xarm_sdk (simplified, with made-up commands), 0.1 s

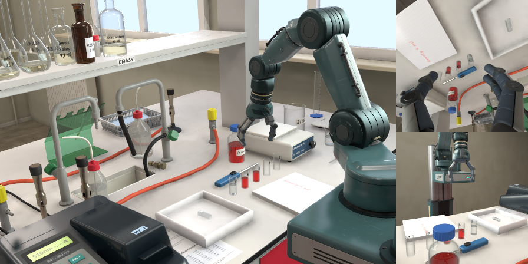R 501 -189 218, 18 -5 -98, 50 86 4, 73, tips 0 -46 122, 10 41 123, -10 41 123. Camera -260 819 688, 66 -67 -33, -72 -69 -5
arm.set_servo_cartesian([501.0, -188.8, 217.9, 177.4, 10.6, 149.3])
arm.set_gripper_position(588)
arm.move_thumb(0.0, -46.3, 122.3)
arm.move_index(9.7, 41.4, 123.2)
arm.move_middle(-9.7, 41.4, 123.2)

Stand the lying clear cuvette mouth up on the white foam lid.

arm.set_servo_cartesian([526.8, -172.2, 201.4, 169.9, 13.8, 130.7])
arm.set_gripper_position(454)
arm.move_thumb(0.0, -39.3, 122.3)
arm.move_index(9.7, 29.4, 123.2)
arm.move_middle(-9.7, 29.4, 123.2)
